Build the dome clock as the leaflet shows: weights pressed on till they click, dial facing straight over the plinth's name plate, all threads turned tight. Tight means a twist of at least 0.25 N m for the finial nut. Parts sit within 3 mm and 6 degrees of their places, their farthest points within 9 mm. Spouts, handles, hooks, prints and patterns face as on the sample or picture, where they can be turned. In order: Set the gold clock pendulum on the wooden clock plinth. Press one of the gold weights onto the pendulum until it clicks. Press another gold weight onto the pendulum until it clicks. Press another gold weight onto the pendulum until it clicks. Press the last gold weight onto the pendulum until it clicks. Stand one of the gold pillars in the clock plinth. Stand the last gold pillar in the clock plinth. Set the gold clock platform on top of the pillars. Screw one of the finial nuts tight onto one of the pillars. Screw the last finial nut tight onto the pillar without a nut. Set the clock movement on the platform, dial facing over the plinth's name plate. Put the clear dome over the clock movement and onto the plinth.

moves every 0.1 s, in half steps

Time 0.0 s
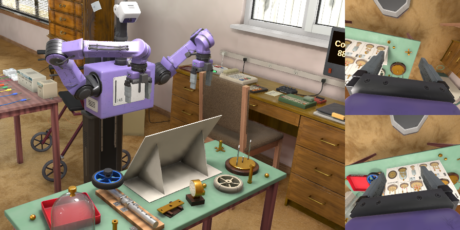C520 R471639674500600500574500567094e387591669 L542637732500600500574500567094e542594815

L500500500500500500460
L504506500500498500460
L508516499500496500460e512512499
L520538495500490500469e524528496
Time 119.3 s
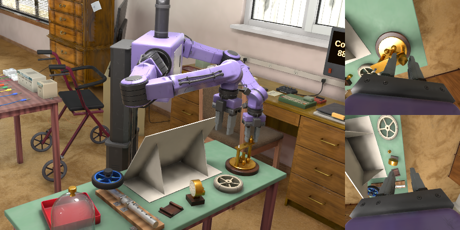C520 R555638596500600500571500430041e476597571 L601685686501600501597499524033e578610764

L500500500498452500500
hold
L500500500500496500480
hold
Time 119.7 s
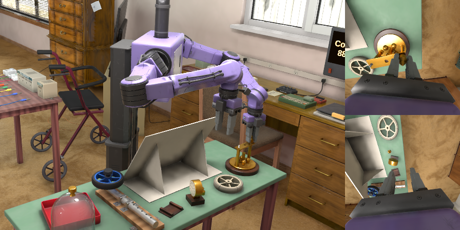C520 R555638596500600500571500430041e476597571 L602685686501600500593499537022e578612765

hold
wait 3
L498498500500544500500
L498498500500586500500
L498498500500618502500
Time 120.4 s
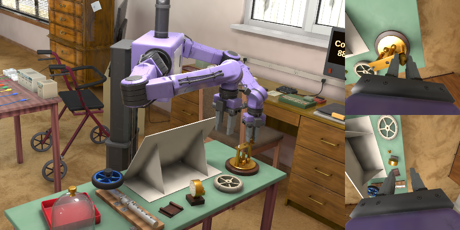C520 R555638596500600500571500430041e476597571 L602685686501600500599499517022e578611765

L498498500500628502500
L498498500502632502500
L498498500502632502500
R500500500 L498498500502632502500
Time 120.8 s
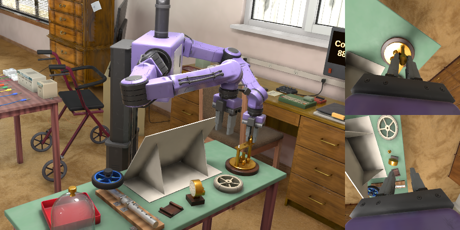C520 R555638596500600500571500430041e476597571 L601685686500600500583500445022e579606764

L500498500502632502500
L500498500502632502500
L500498500502632502500
L500498500502632502500
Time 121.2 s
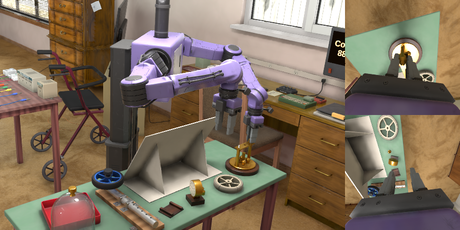C520 R555638596500600500571500430041e476597571 L601685687500600500521500402022e579603763

L500498498502632502500
L500498498502632500500
L500498498502632500500
L498498498502632500500
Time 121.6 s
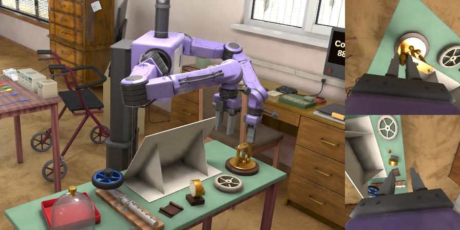C520 R555638596500600500571500430041e476597571 L602685687500600500447500415022e580600761

L498498498502632500500
L498498498502632500500
L498498498502632500500
L498498498502632500500
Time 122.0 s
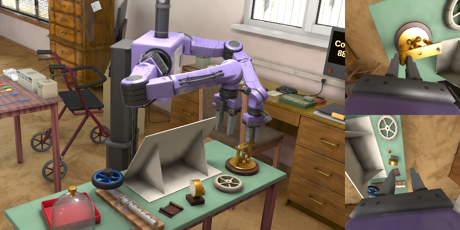C520 R556638596500600500571500430041e476597571 L602685687500600501403500477022e580597760

L498498498502632500500
L498498498502632500500
L498498498502632500500
L498498498500632500500
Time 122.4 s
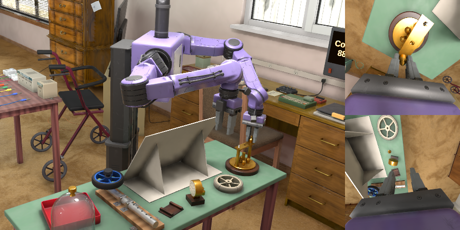C520 R556638596500600500571500430041e476597571 L602685687500600501414500551022e580594759

L498498498500632502500
L498498498502632502500
L498498498502632502500
L498498498502632502500
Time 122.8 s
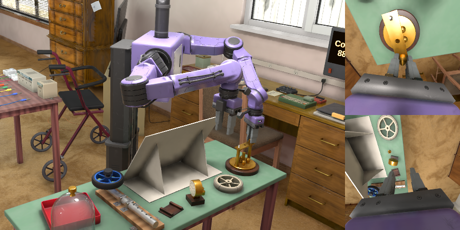C520 R555638596500600500571500430041e476597571 L602685687501600501474500597022e580593758

L498498498502632502500
L498498500502632502500
L498498500502626502500
L498498500502590500500
